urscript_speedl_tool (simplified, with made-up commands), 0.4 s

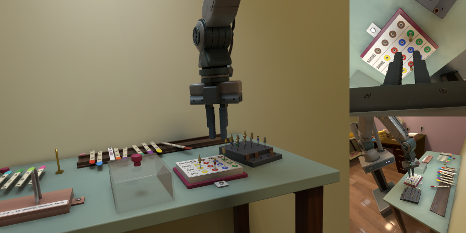R 91 140 575, 1 100 0, 90 0 -43, 15. Camera 232, -1 16 99, 100 8 0

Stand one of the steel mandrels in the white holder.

speedl(in_tool([0.193, 0.131, 0.002, 0.01, -0.01, -0.21]), a=5)
rq_move(219)
